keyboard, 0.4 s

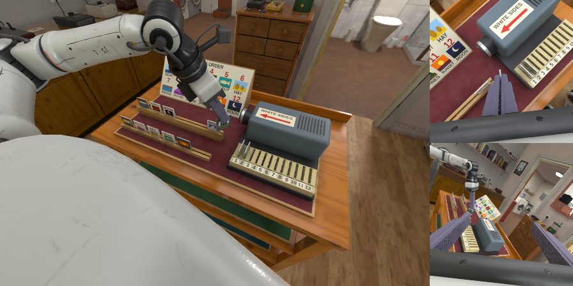R 372 111 20, -49 7 87, 78 -41 47, 128. L 24 318 378, 41 89 21, 46 0 -89, 1. Base. Head 39 49. Camera 467, 0 75 66, 100 0 0

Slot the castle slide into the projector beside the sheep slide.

L> d55 f1 s41 q17 x1
